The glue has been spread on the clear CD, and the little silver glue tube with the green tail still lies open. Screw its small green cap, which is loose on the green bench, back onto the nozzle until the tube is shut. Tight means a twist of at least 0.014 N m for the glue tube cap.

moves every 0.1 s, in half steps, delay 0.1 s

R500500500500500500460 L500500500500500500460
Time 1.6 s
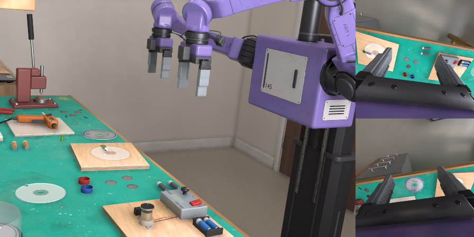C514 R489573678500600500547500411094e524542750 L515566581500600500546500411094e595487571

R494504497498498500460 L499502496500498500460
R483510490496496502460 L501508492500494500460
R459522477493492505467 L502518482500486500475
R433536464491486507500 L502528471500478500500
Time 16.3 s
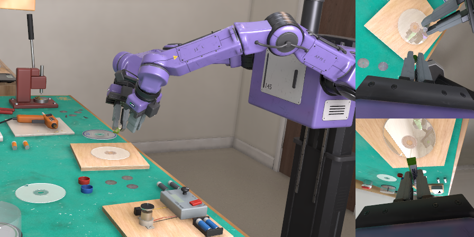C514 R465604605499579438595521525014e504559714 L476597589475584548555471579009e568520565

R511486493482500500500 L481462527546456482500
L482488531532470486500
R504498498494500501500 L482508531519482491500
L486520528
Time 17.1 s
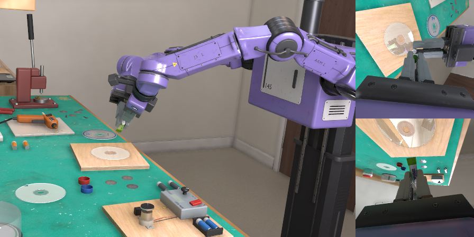C514 R468601603499570428594524522014e505562718 L471593597468571562525443578009e567523563

hold
hold
L497504504498500498500
L493510509496500497500
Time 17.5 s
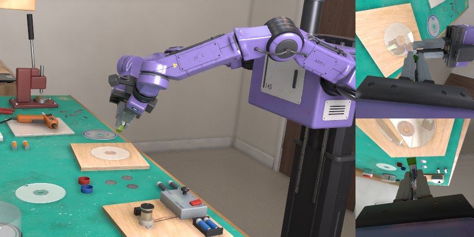C514 R468601603499570428594524522014e505562718 L471593597467571563525443578009e567523563

L492514513
L492516513
L494516513
L493514511
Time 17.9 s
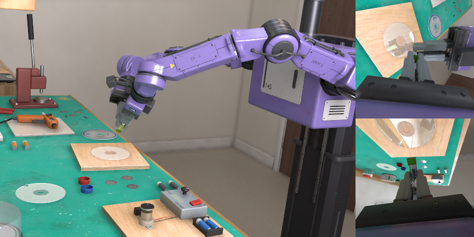C514 R468601603499570428594524522014e505562718 L470595599468572561524444579009e566525565

L495510509
L497508506498504502500
L499504504492516515500
L498502502484536530500
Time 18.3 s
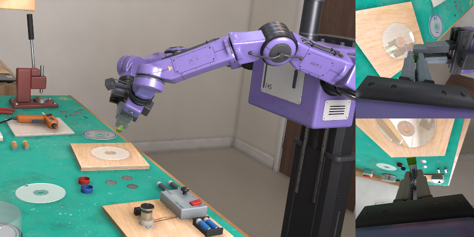C514 R468601603499570428594524522014e505562718 L469597600468573561525444579009e565527566

L500500500473562554500e503510479
L500500500463584571500
L500500500457600584500
L500500500453606589500
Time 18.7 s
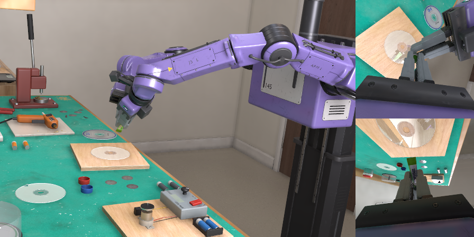C514 R468601603499570428594524522014e505562718 L469597601468572561565470570009e565528564

L500500502451608591500
L500500502451606591500
R500498500502498498500 L500500502451606591500
R500498500502496498500 L500500500453606589500
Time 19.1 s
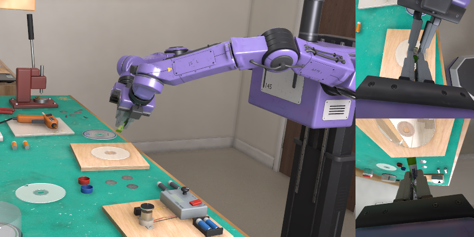C514 R468602603499570428594524522014e505562718 L469597601468572561595526520009e566530561

R500498500501494496500 L500500500453608589500
R500500500501494496500 L500500500451608589500
R500500500501496496500 L500502500451608591500
R500500500501496496500 L500500500451608591500
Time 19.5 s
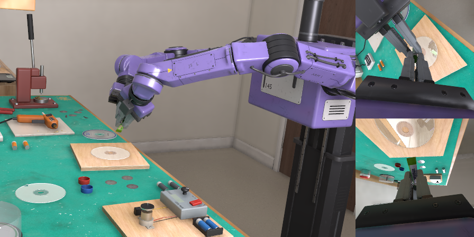C514 R468602603503570429594522525014e505562717 L469597601468572561563565456009e567533558

R502498500503496496500 L502500500453608589500
R500498500501494496500 L500500500451606589500e506530481
R500498500503494496500 L500500500451606589500
R500500500 L500502500451606591500
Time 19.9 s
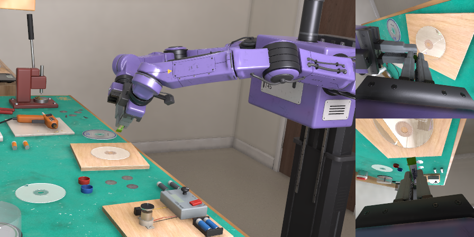C514 R468601603506571430594519528014e505562715 L469597601468572561489561422009e567537555

R500500500503496496500 L500500500451608589500
R502500500501496496500 L502502500451608589500
R500498500501494496500 L500500500451608589500
R500500500501494496500 L500500500453606591500
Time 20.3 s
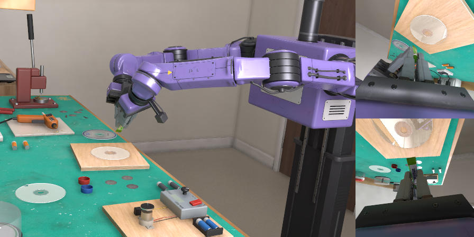C514 R468602603510572431594517531014e504562714 L469597601468573561423518439009e568542553

R500498500503494496500 L500500500453606591500
R502500500503496496500 L500500500453606591500
R502498500503496496500 L500500500451608591500
R502498500501496496500 L500500500451608591500
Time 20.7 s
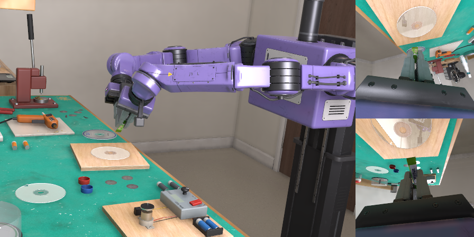C514 R468602603514573433593514534014e504561712 L469597601468572562407463496009e568546552

R500500502501494496500 L500500500451606591500
R500500500501494496500 L500500500453604589500e505530495
R500500500501494496500 L500500500456594580500
R500500500503496496500 L500500500463584571500
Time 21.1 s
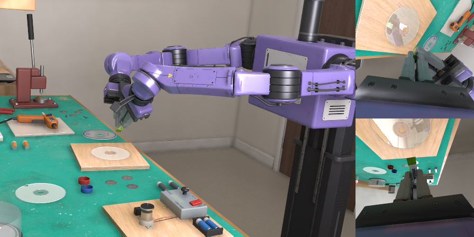C514 R468601603518573434592511537014e503561711 L469597601468572561452432555009e569550551

R500500500503496496500 L500500500469568558500
R500500502503496496500 L500500500476556548500
R502500500501496496500 L500500500481542537500
R502500500501496496500 L500500500486532528500
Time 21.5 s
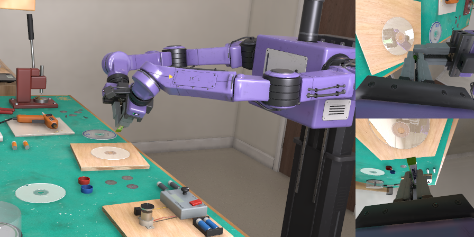C514 R468601603521574436592508539014e503560709 L469598601468572561501436576009e569553551

L500500500490520517500
hold
L500500500498504502500
hold
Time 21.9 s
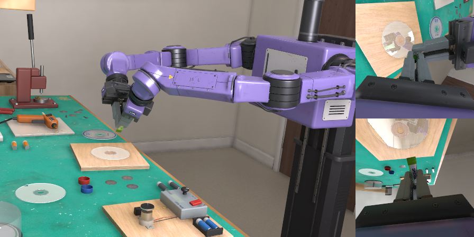C514 R468601603523574436591507541013e503560707 L469598601468572561516441579009e569554551

R500500500500498500500
hold
hold
hold
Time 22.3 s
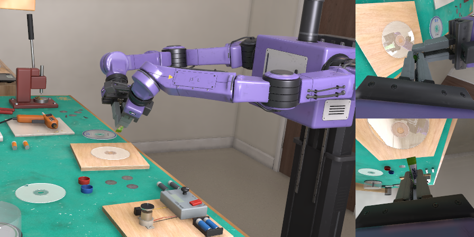C514 R468601603523574436591507541013e503560707 L469598601468573561516441579009e569554551

L500498500500500500519
hold
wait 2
L502496498
L505490493
